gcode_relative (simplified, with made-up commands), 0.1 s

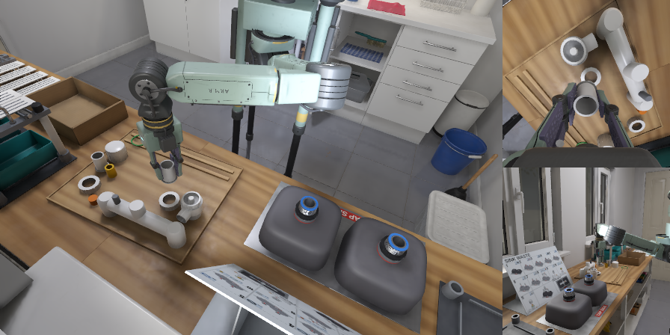R 674 -142 136, 1 -1 -100, 80 -61 1, 33. Base. Camera 1087 167 659, -68 -15 -72, -29 95 7

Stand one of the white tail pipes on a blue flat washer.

G91 G1 X-1.8 Y26.0 Z9.7 A0.0 B0.0 C0.0 S27.1
